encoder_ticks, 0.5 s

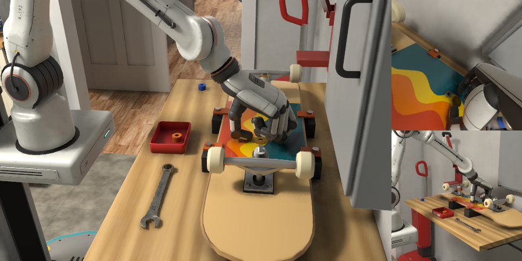R joints 9 10 116 12 21 -28, 642 -54 54, 0 0 -100, 100 -2 0, 21, tips 24 37 155, 24 96 156, 9 62 105, -14 57 94, -30 56 84. Torso joints 492. Base. Camera 647 -903 573, -16 85 -50, 99 16 -4
2154,2159,3370,2180,2284,1730,21,24,37,155,24,96,156,9,62,105,-14,57,94,-30,56,84,492,0,0,2048

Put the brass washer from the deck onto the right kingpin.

2153,2159,3369,2174,2287,1735,12,24,43,155,24,89,156,9,62,105,-14,57,93,-30,56,84,492,0,0,2048
